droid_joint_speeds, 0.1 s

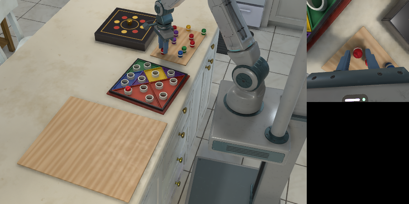R joints 21 29 -15 109 11 43 -82, 464 -256 38, 1 0 -100, 65 -76 1, 37. Torso joints 536. Base. Camera 142 1175 1096, 18 -70 -69, -97 -25 0

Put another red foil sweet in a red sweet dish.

[0.00, 0.00, 0.00, 0.00, 0.00, 0.00, 0.00, 0.66, 0.000, 0.000, 0.000, 0.00]
